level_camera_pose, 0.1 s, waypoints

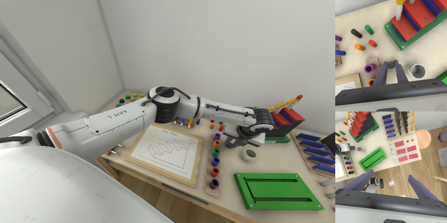R 492 169 -56, 12 98 13, 72 0 -69, 128. L 317 502 299, 14 96 26, 88 0 -47, 26. Base. Head 29 43. Camera 1276, 0 68 73, 100 0 0
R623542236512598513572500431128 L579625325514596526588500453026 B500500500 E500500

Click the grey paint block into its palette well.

R623542236511599512573500432128 L579625325514596526588500453000 E499500
